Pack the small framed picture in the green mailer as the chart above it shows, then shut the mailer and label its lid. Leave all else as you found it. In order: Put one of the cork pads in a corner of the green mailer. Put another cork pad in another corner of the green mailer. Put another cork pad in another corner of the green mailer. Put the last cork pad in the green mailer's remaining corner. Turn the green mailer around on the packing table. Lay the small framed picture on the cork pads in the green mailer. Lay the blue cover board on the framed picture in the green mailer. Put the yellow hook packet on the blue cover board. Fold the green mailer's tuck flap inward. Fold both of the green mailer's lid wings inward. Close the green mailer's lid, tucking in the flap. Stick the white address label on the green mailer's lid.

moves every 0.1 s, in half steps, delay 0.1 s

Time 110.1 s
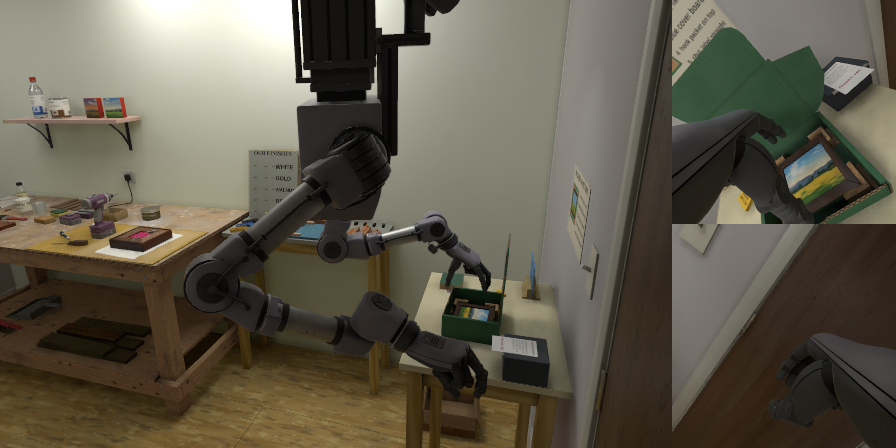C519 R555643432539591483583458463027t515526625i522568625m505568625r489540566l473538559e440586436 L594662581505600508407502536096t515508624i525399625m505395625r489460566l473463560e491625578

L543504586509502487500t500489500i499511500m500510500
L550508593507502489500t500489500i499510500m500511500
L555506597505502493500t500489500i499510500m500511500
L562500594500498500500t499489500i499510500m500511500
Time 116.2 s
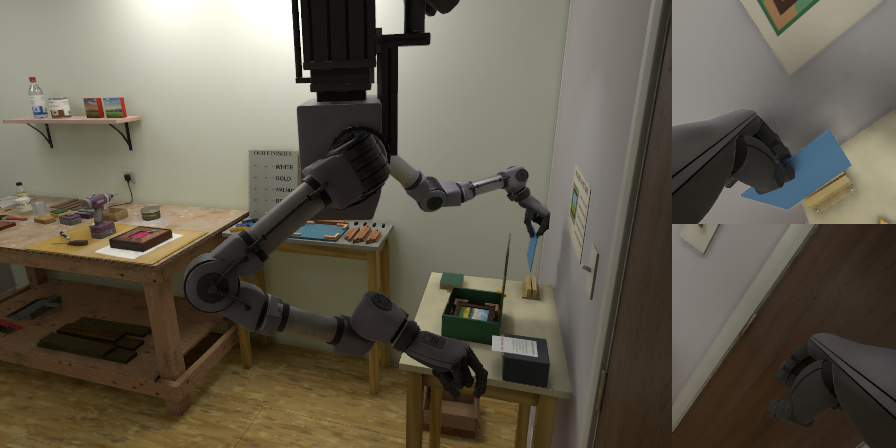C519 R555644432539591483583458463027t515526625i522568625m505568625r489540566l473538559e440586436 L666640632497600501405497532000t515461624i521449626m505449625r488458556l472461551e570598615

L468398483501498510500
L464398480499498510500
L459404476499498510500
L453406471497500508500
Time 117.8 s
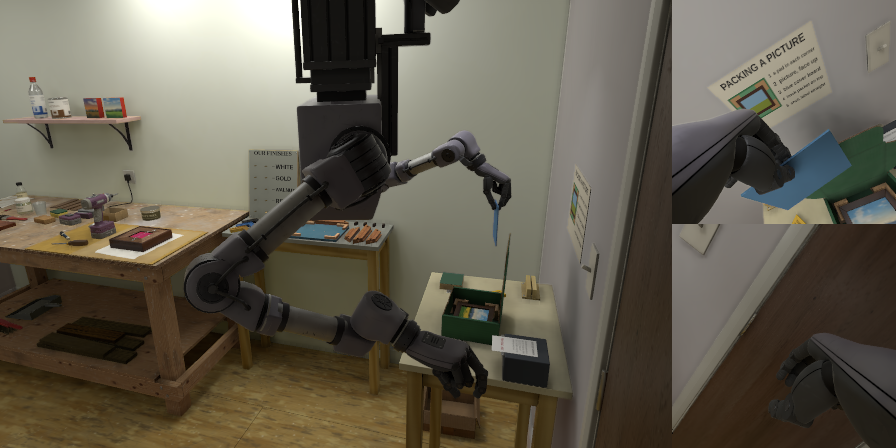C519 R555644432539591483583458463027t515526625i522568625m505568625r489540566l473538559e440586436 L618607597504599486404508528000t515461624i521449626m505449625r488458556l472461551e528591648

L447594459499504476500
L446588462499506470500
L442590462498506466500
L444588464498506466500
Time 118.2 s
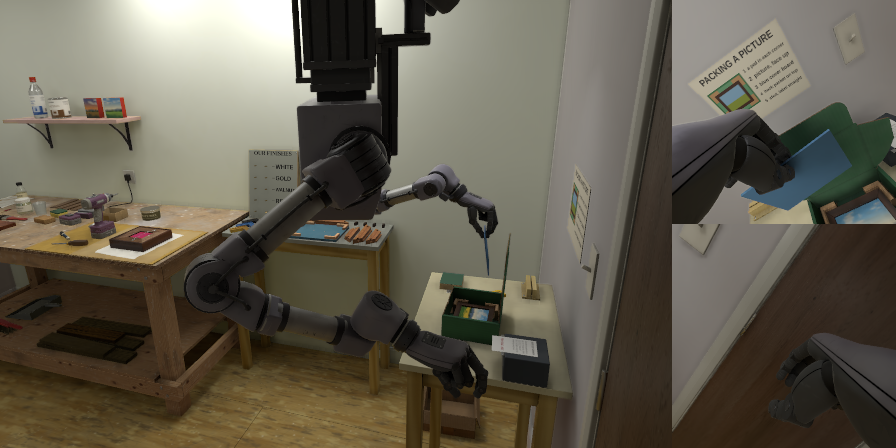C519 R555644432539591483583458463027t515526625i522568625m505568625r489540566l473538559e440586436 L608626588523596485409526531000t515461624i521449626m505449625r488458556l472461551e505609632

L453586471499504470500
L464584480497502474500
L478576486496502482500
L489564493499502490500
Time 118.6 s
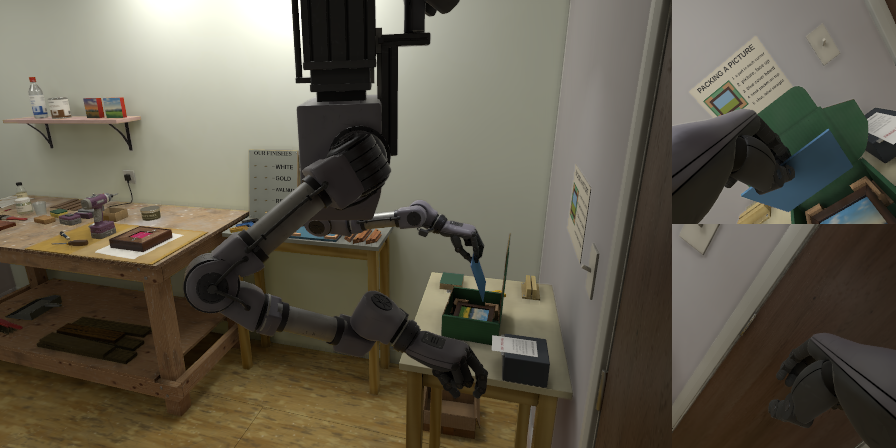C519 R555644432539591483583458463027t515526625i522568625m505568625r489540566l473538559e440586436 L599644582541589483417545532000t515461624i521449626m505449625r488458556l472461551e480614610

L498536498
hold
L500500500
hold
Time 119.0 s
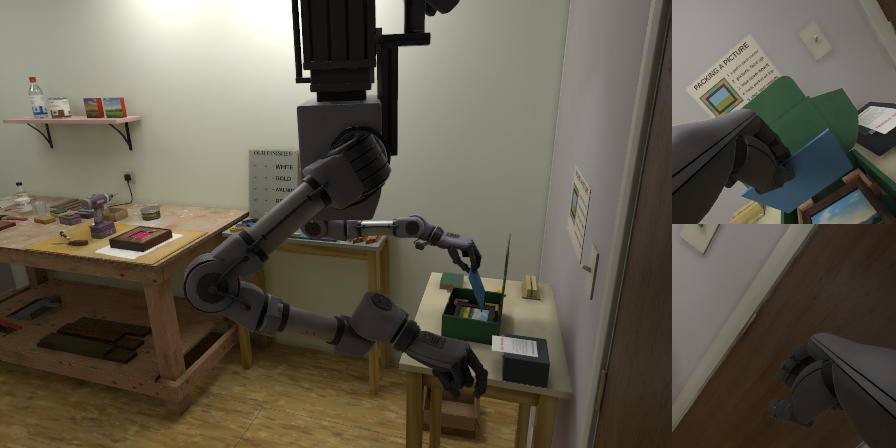C519 R555644432539591483583458463027t515526625i522568625m505568625r489540566l473538559e440586436 L598651582544588483418547533000t515461624i521449626m505449625r488458556l472461551e477615605

hold
hold
L515500494500504496500
L529506489501506494500
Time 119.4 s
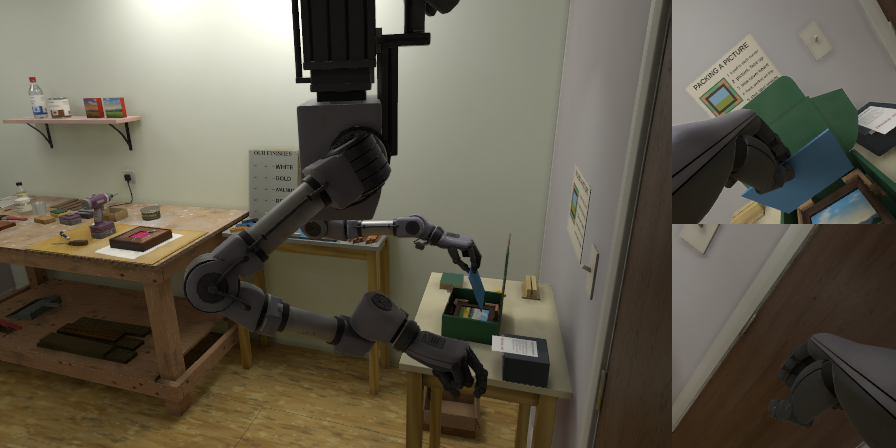C519 R555644432539591483583458463027t515526625i522568625m505568625r489540566l473538559e440586436 L598651582544588482418547533000t515461624i521449626m505449625r488458556l472461551e478615605

L529524491501506494500
L515544494
L506550497500502498500
L502544498
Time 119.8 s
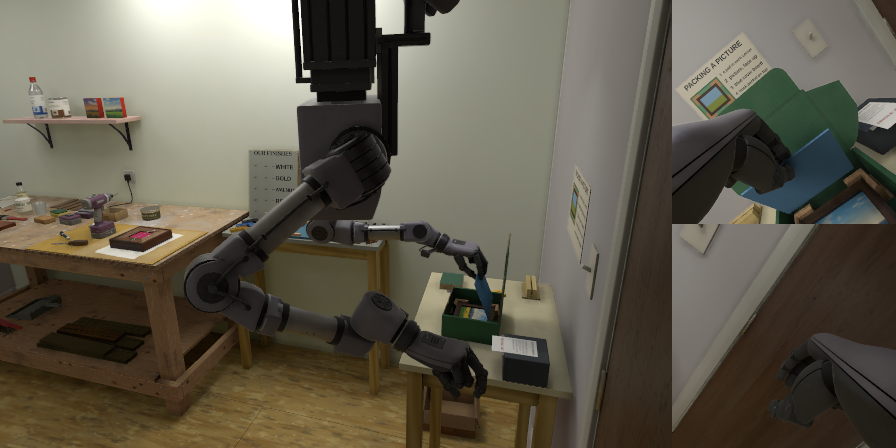C519 R555644432539591483583458463027t515526625i522568625m505568625r489540566l473538559e440586436 L603657580546587481421550536000t515461624i521449626m505449625r488458556l472461551e482618603

L500534500
L502524500
L506516497
L510510497
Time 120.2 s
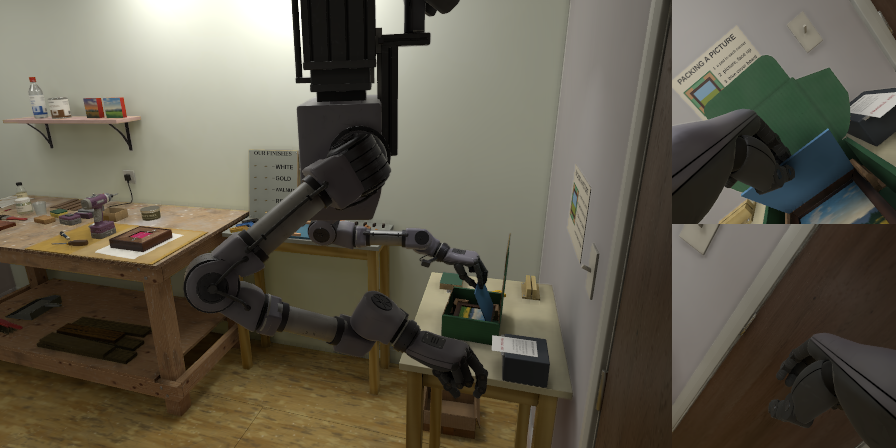C519 R555644432539591483583458463027t515526625i522568625m505568625r489540566l473538559e440586436 L604664580547586481422550537000t515461624i521449626m505449625r488458556l472461551e484619601

L510504497
L508500497t502485494i499509496m500507496r500499500l500499500
L498500498t501495499i500503499m500502499
L490500501t500501500i500499500m500499500r500501500l500501500
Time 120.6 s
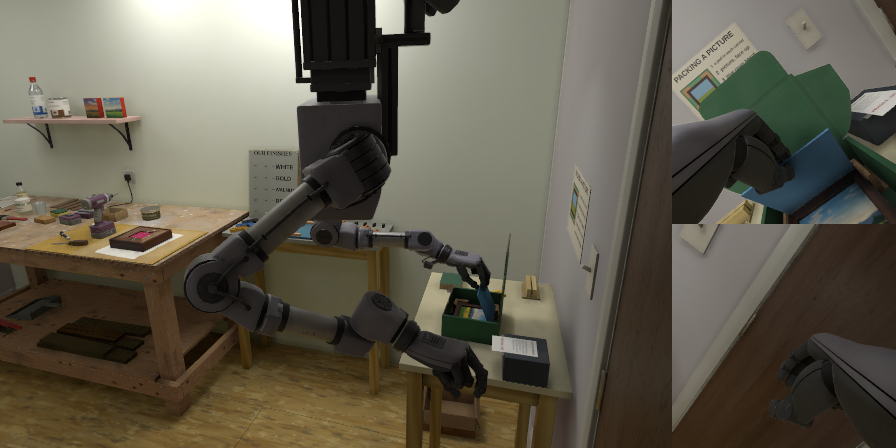C519 R555644432539591483583458463027t515526625i522568625m505568625r489540566l473538559e440586436 L606665579547586481422550537000t515461624i521448626m505449625r488458556l472460551e486620600

L486502503500498504500r500501500l500501500
L490504503501496506500i500499500m500499500
L492508503501496508500t500500499
L492510505503496510500t500502500i500497500m500497500
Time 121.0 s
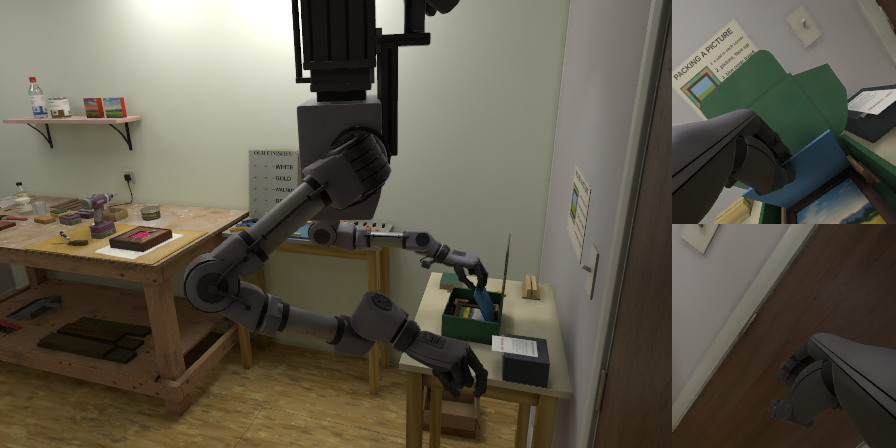C519 R555644432539591483583458463027t515526625i522568625m505568625r489540566l473538559e440586436 L603666580544588482420548535002t515463624i521446626m505447626r488458556l472461551e484619599

L490510505503496514500t500507500i501492500m500492500r500501503l500501502
L490510503504498516500t500510500i501488500m500489500r500501505l500501505
L490512503505498513500t500511500i501488500m500488500r500500507l500501505
L490512505505498512500t500511501i501489500m500489500r500501506l500501505
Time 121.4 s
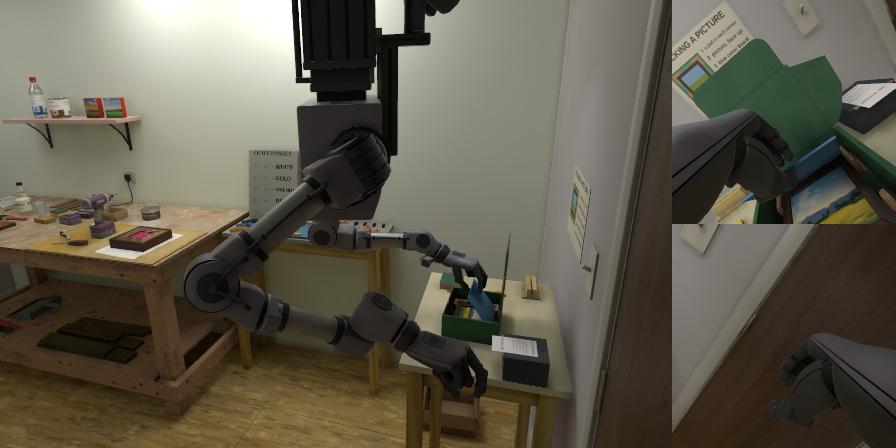C519 R555644432539591483583458463027t515526625i522568625m505568625r489540566l473538559e440586436 L601668581536592485415539535019t515471624i522437626m505438625r489459560l473462555e484620597

L488514505505500512500t500511501i501490500m500489500r500501504
L490514505503500512500t500511500i501489500m500489500r500501503l500500502
L492516503505500512500t500511500i501489500m500489500l500500501
L492518503505500512500t500511500i501489500m500489500l500500501
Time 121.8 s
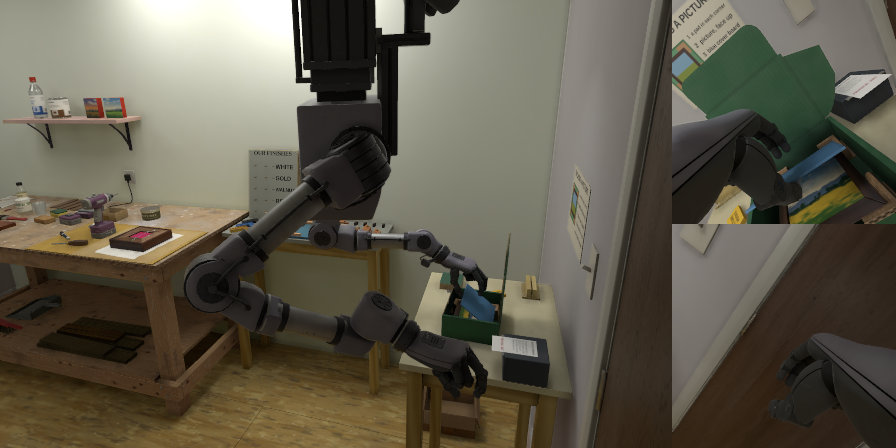C519 R555644432539591483583458463027t515526625i522568625m505568625r489540566l473538559e440586436 L598671582528595489412530535047t515485625i523423626m505423625r489460566l473463559e484620596

L492518503505500512500t501511500i501490500m500489500
L492520503505500512500
L494520501505500512500
L496520502505500513500t500500499
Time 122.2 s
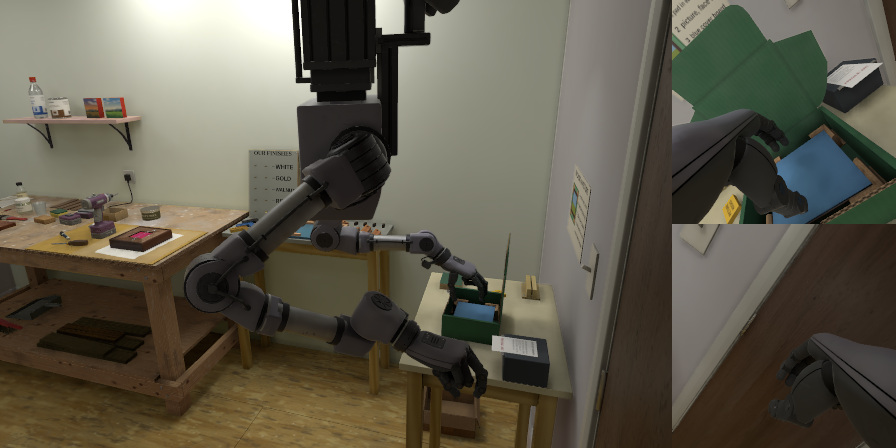C519 R555644432539591483583458463027t515526625i522568625m505568625r489540566l473538559e440586436 L597675582520598492409521537071t515497625i524412626m505411626r489460566l473463559e486621594

L496520502505500513500t500498500
L498522500505500513500
L498524500505500513500
L500524500505500513500
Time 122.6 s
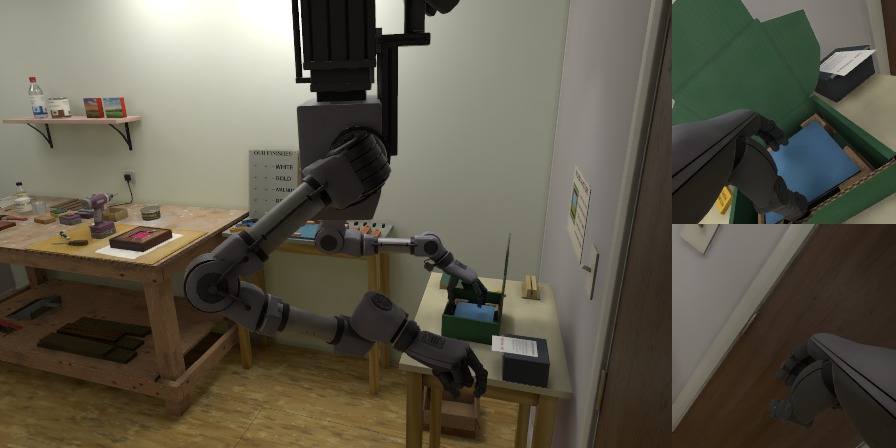C519 R555644432539591483583458463027t515526625i522568625m505568625r489540566l473538559e440586436 L596680583510599496408511537070t515496625i524412626m505411625r489460566l473463559e489623591

L500526500505500513500
L502522500505500513500
L502514500
hold
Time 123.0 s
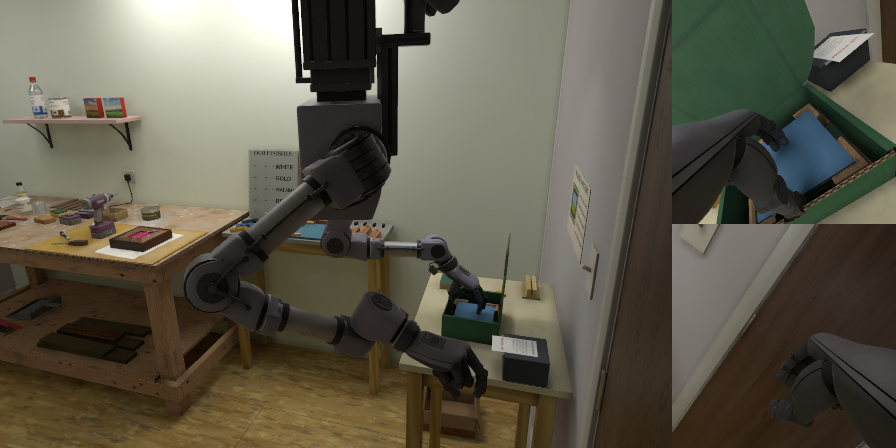C519 R555644432539591483583458463027t515526625i522568625m505568625r489540566l473538559e440586436 L595685583500600500407500537070t515496625i524412626m505411625r489460566l473463559e493625588

L498498500
L500492500
L500482500
L500472500
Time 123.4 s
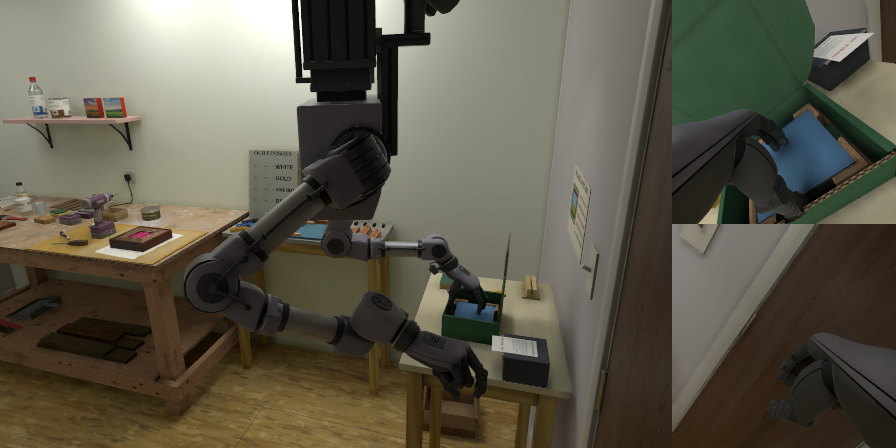C519 R555644432539591483583458463027t515526625i522568625m505568625r489540566l473538559e440586436 L595684583500600500407500537070t515496625i524412626m505411625r489460566l473463559e494625588

L500458500
L500446500
L500442500
L500448500
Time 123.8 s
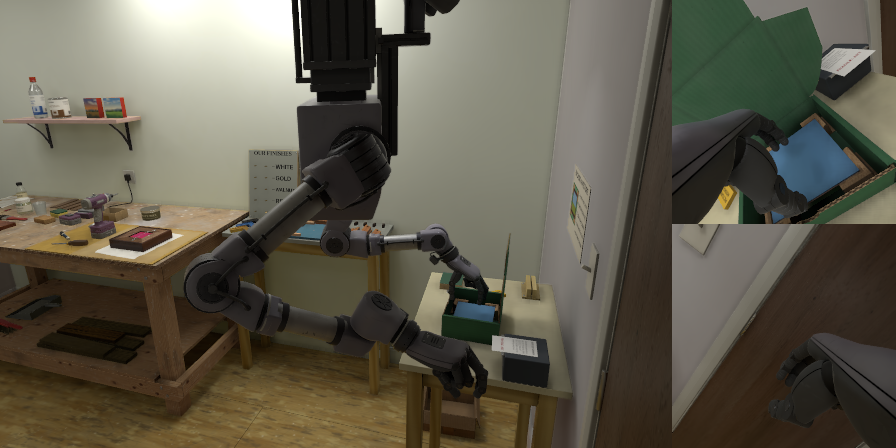C519 R555644432539591483583458463027t515526625i522568625m505568625r489540566l473538559e440586436 L595674583501600500407500537070t515496625i524412626m505411625r489460566l473463559e493624589

L500468500
hold
hold
hold
L513490507498494502500t500505500i501495500m500495500
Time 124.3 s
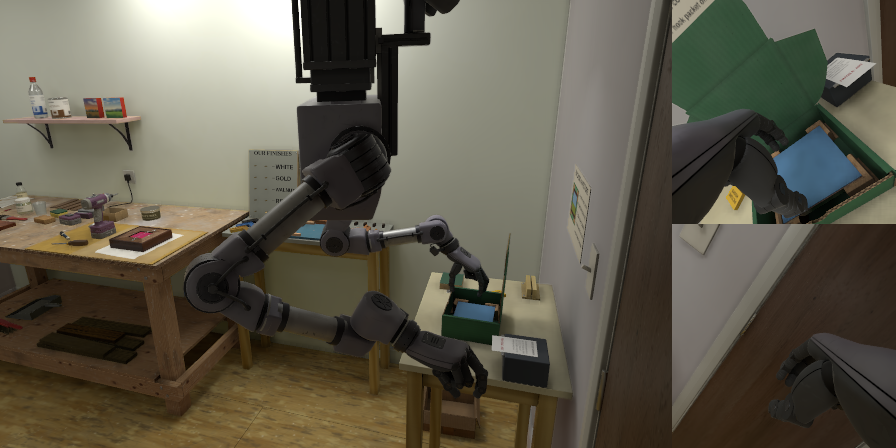C519 R555644432539591483583458463027t515526625i522568625m505568625r489540566l473538559e440586436 L595669583500600500407500537070t515496625i524412626m505411625r489460566l473463559e493624590

L524480522494488503500
L532482553494480499500m500497500
L531492583494476497500
L533494601495476494500
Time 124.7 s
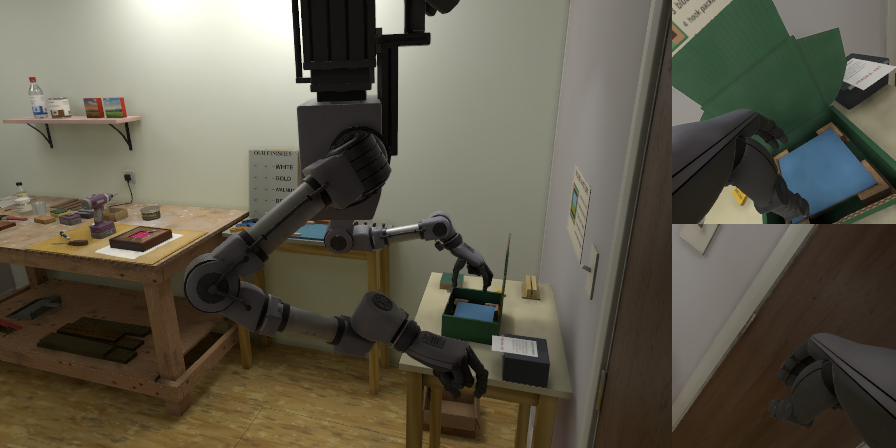C519 R555643432539591483583458463027t515526625i522568625m505568625r489540566l473538559e440586436 L599666588500600497404501529079t515500625i525407626m505406626r489460566l473463559e496624598

L537492605499476492500
L548500595501472492500
L565514582504468496500
L581530562506466501500
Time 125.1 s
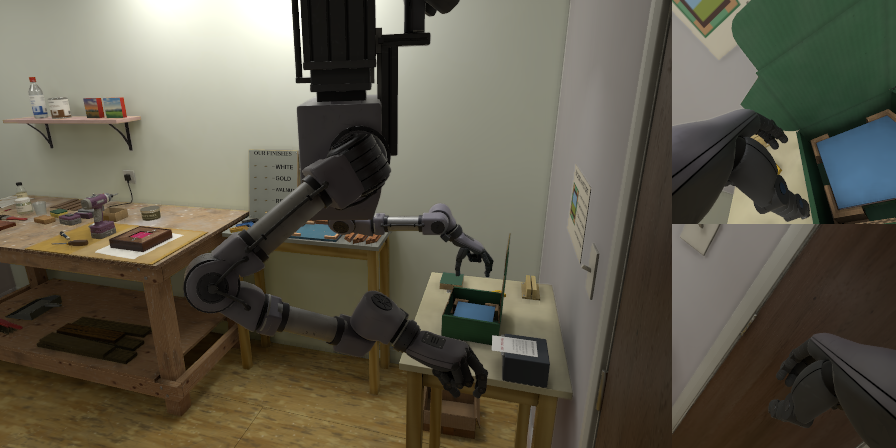C519 R555644432539591483583458463027t515526625i522568625m505568625r489540566l473538559e440585436 L608665609505600496401505511079t515501625i525407626m505406626r489460566l473463559e500616619

L591542545507464505500
L586546537505466506500
L576544538503468506500
L558542536503474506500
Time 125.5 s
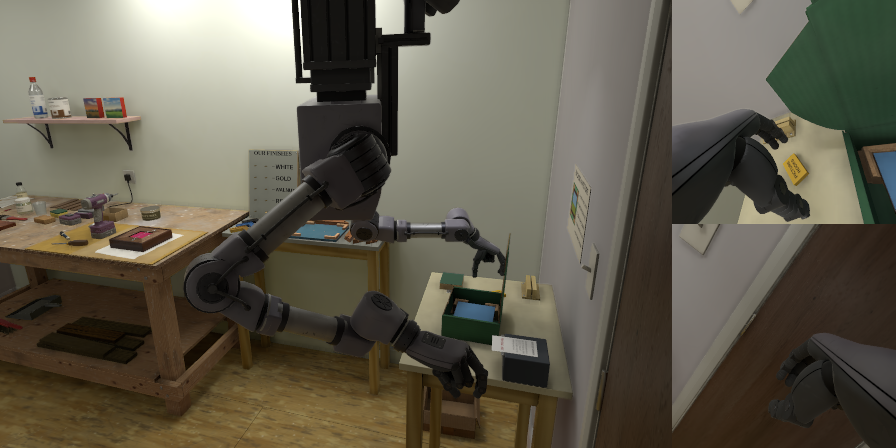C519 R555643432539591483583458463027t515526625i522568625m505568625r489540566l473538559e440586436 L626673621503600499401503486079t515501625i525407626m505406626r489460566l473463559e519621611

L541538528500480504500
L520524514
hold
L502502496502500500500
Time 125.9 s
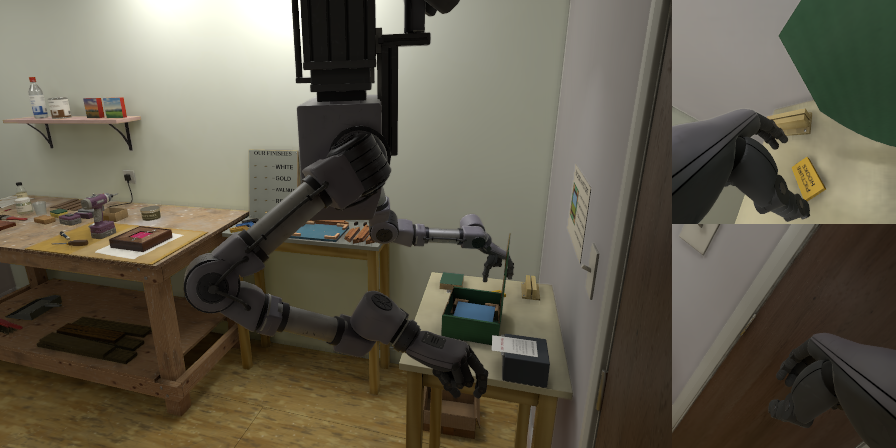C519 R555644432539591483583458463027t515526625i522568625m505568625r489540566l473538559e440586436 L635680628500600499404500471079t515501625i525407626m505406626r489460566l473463559e532621607

hold
hold
L500514500
L500528500
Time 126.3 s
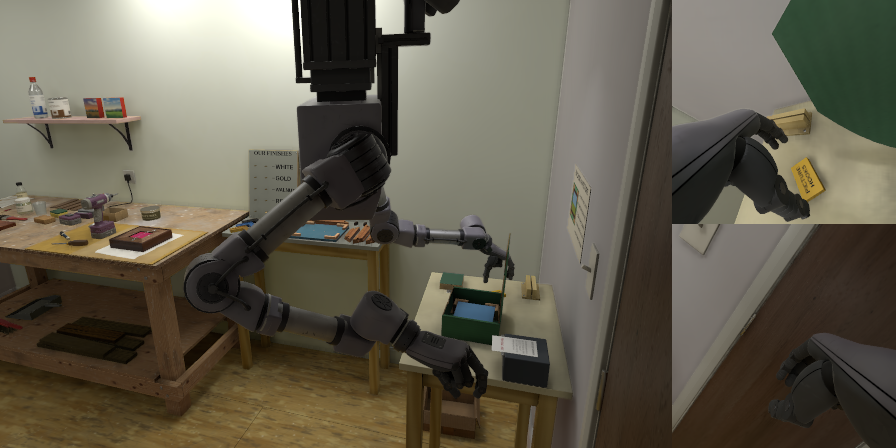C519 R555644432539591483583458463027t515526625i522568625m505568625r489540566l473538559e440586436 L635680627500600500404500471079t515501625i525407626m505406626r489460566l473463559e532622606

L500540498
L502546500500498500500
L502546500
L502542498
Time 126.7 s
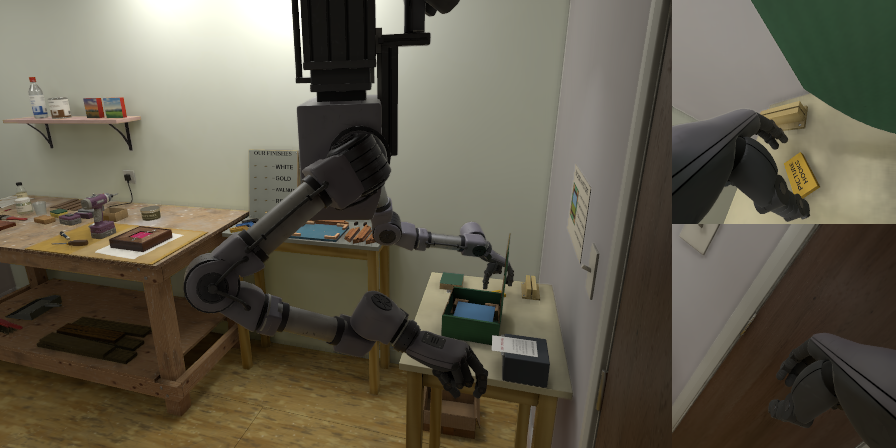C519 R555644432539591483583458463027t515526625i522568625m505568625r489540566l473538559e440586436 L635688627500600500404500471079t515501625i525407626m505406626r489460566l473463559e534622604

L498532500
L500520500
L500510500
hold
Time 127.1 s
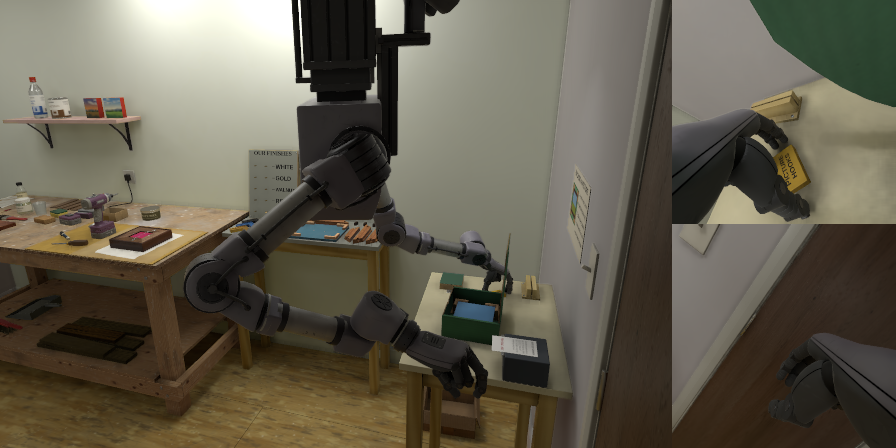C519 R555644432539591483583458463027t515526625i522568625m505568625r489540566l473538559e440586436 L635695627500600500404500471079t515501625i525407626m505406626r489460566l473463559e537622601

hold
Lm500502500
L500500500t500496500i500503500m500505500
Lt500493500i499507500m500508500
Lt500490500i499510500m500510500
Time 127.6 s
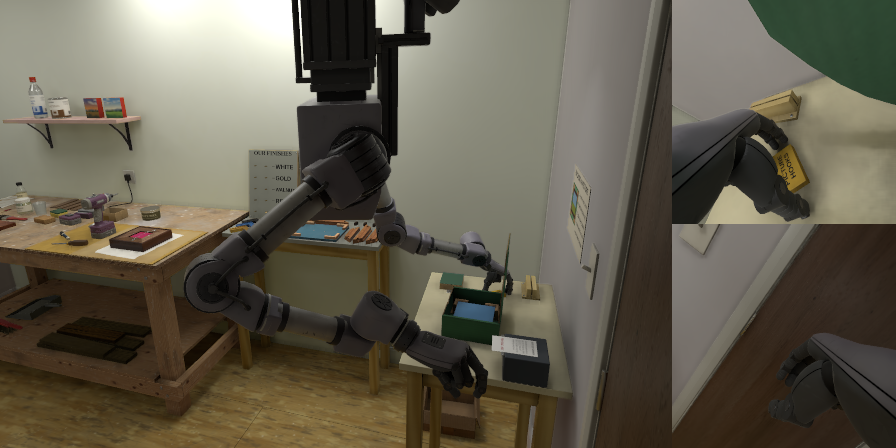C519 R555644432539591483583458463027t515526625i522568625m505568625r489540566l473538559e440586436 L635695627500600500404500471077t515500625i525407626m505408625r489460566l473463559e537622601

Lt500490500i499510500m500511500
Lt500490500i499510500m500510500
Lt500491500i500504500m500505500
Lt500502500i500500499m500501500
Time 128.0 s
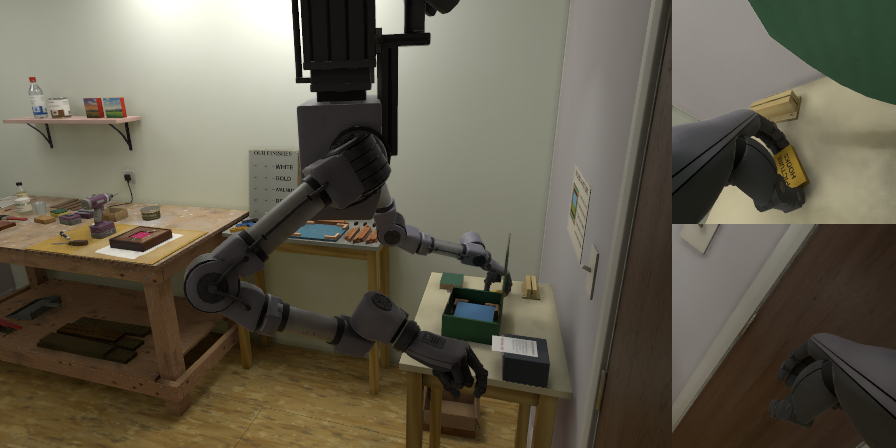C519 R555644432539591483583458463027t515526625i522568625m505568625r489540566l473538559e440586436 L635695627500600500404500471054t515489625i524420626m505420626r489460566l473463559e537622601

Lt500497499i500502499m500503499r500499499
Lt500493499i500504499m500505498r500500497l500500498
Lt500488499i500505500m500505499
Lm500505499r500500497l500500497
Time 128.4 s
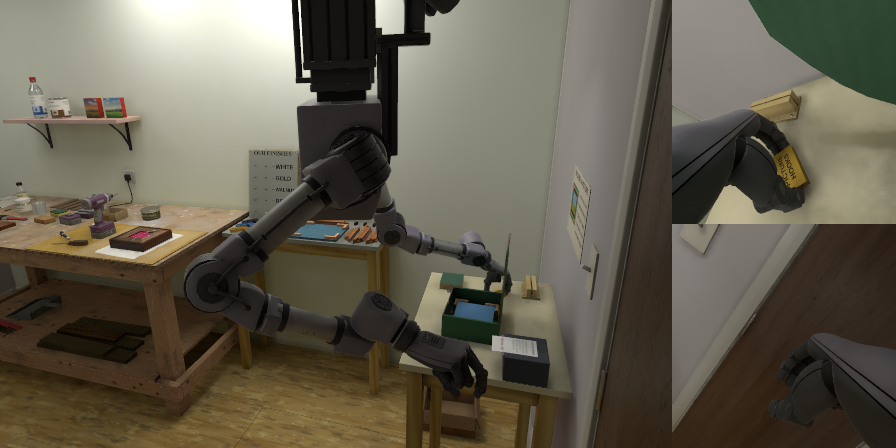C519 R555644432539591483583458463027t515526625i522568625m505568625r489540566l473538559e440586436 L635695627500600500404500471053t515489624i523421625m505421625r489460564l473463558e537622601

Lt501488499i499506500m500507499r500500497
Li499507499r500500497l500500498
Lr500500497l500500498
L500496500t501488499r500499497l500500498
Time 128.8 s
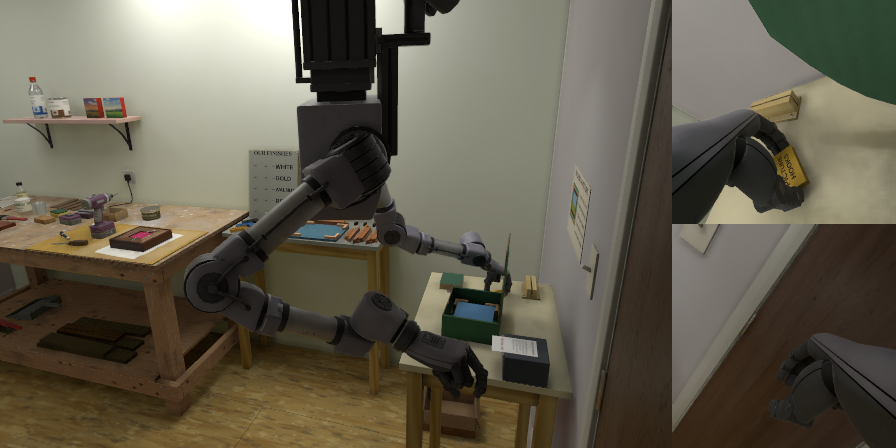C519 R555644432539591483583458463027t515526625i522568625m505568625r489540566l473538559e440586436 L635695627500600500404500471051t515488624i523422625m505422625r489460560l473463556e537622601

L496476496500502500500
L489456493502508502500r500499498l500499498
L474444483502518504500
L459444470505526506500
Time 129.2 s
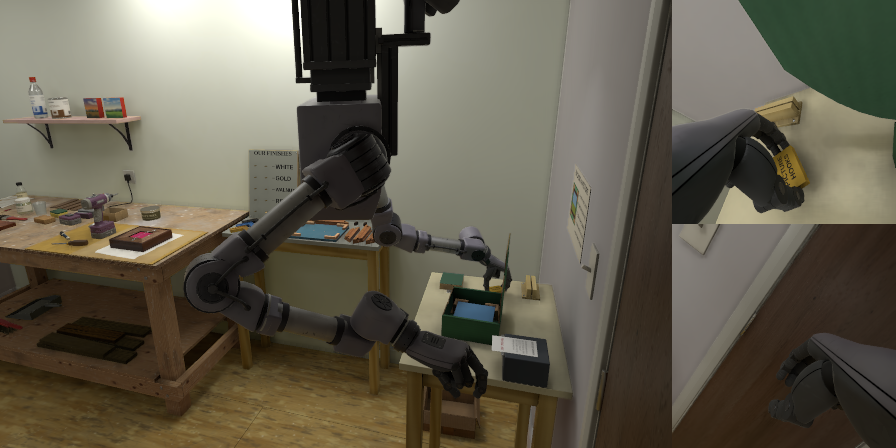C519 R555644432539591483583458463027t515526625i522568625m505568625r489540566l473538559e440586436 L633689626499600501403499475051t515488624i523422625m505422625r488459557l473462553e534622603

L446450464505532506500r500499499l500499499
L439456460502536504500
L434448469496532498500
L430436469491524495500r500499499l500499499
